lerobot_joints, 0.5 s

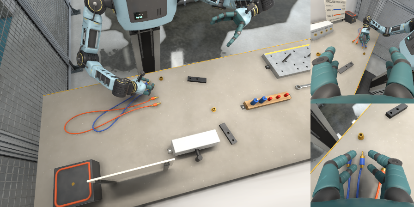R joints 29 31 -34 98 -92 98 -168, 387 -78 56, -37 61 -70, 85 52 0, 24, tips 19 -20 131, 19 20 131, -19 20 131, -19 -20 131. L joints -26 52 52 120 -47 90 -126, 338 303 284, 24 -91 -35, -87 -36 34, 112, tips 19 66 131, 19 -66 131, -19 -66 131, -19 66 131. Torso joints 730. Base. Camera 889 -138 828, -44 8 -89, 24 97 -3
{"right_j1.pos": 28.7, "right_j2.pos": 31.2, "right_j3.pos": -33.6, "right_j4.pos": 97.5, "right_j5.pos": -92.2, "right_j6.pos": 98.2, "right_j7.pos": -168.4, "right_grip.pos": 21, "right_thumb_x.pos": 18.6, "right_thumb_y.pos": -19.9, "right_thumb_z.pos": 131.1, "right_index_x.pos": 18.6, "right_index_y.pos": 20.1, "right_index_z.pos": 131.1, "right_middle_x.pos": -18.6, "right_middle_y.pos": 20.1, "right_middle_z.pos": 131.1, "right_ring_x.pos": -18.6, "right_ring_y.pos": -20.1, "right_ring_z.pos": 131.1, "left_j1.pos": -26.2, "left_j2.pos": 51.7, "left_j3.pos": 51.7, "left_j4.pos": 119.7, "left_j5.pos": -47.5, "left_j6.pos": 90.3, "left_j7.pos": -125.8, "left_grip.pos": 100, "left_thumb_x.pos": 18.6, "left_thumb_y.pos": 66.1, "left_thumb_z.pos": 131.0, "left_index_x.pos": 18.6, "left_index_y.pos": -66.2, "left_index_z.pos": 131.0, "left_middle_x.pos": -18.6, "left_middle_y.pos": -66.2, "left_middle_z.pos": 131.0, "left_ring_x.pos": -18.6, "left_ring_y.pos": 66.2, "left_ring_z.pos": 131.0, "t1.pos": 729.6, "forward.pos": 0.0, "left.pos": 0.0, "turn_left.pos": 0.0}

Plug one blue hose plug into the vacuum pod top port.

{"right_j1.pos": 25.8, "right_j2.pos": 31.7, "right_j3.pos": -34.1, "right_j4.pos": 98.0, "right_j5.pos": -94.4, "right_j6.pos": 94.7, "right_j7.pos": -168.3, "right_grip.pos": 13, "right_thumb_x.pos": 18.6, "right_thumb_y.pos": -13.7, "right_thumb_z.pos": 130.0, "right_index_x.pos": 18.6, "right_index_y.pos": 11.3, "right_index_z.pos": 128.9, "right_middle_x.pos": -18.6, "right_middle_y.pos": 11.4, "right_middle_z.pos": 128.9, "right_ring_x.pos": -18.6, "right_ring_y.pos": -11.3, "right_ring_z.pos": 128.9, "left_j1.pos": -26.2, "left_j2.pos": 51.7, "left_j3.pos": 51.7, "left_j4.pos": 119.6, "left_j5.pos": -47.5, "left_j6.pos": 90.3, "left_j7.pos": -125.8, "left_grip.pos": 100, "left_thumb_x.pos": 18.6, "left_thumb_y.pos": 66.1, "left_thumb_z.pos": 131.0, "left_index_x.pos": 18.6, "left_index_y.pos": -66.2, "left_index_z.pos": 131.0, "left_middle_x.pos": -18.6, "left_middle_y.pos": -66.2, "left_middle_z.pos": 131.0, "left_ring_x.pos": -18.6, "left_ring_y.pos": 66.2, "left_ring_z.pos": 131.0, "t1.pos": 729.6, "forward.pos": 0.0, "left.pos": -0.1, "turn_left.pos": 0.0}
